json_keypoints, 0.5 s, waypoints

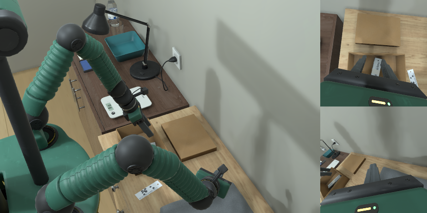R 606 -150 1026, 58 62 -53, 63 -76 -19, 0. L 482 240 951, 38 -7 -92, -17 -98 0, 52. Camera 115 -1024 2193, 24 72 -65, 93 -37 -7
{"right": {"points": [536.2, -224.7, 1088.9, 600.0, -142.9, 1027.8, 612.5, -158.0, 1023.9]}, "left": {"points": [435.5, 247.8, 1061.9, 475.2, 204.2, 951.4, 487.8, 275.1, 951.4]}}

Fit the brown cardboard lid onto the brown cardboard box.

{"right": {"points": [568.2, -62.3, 1082.9, 628.0, -29.4, 983.7, 631.9, -48.9, 981.6]}, "left": {"points": [534.8, 325.5, 1083.7, 579.5, 287.7, 973.0, 581.7, 359.6, 972.7]}}
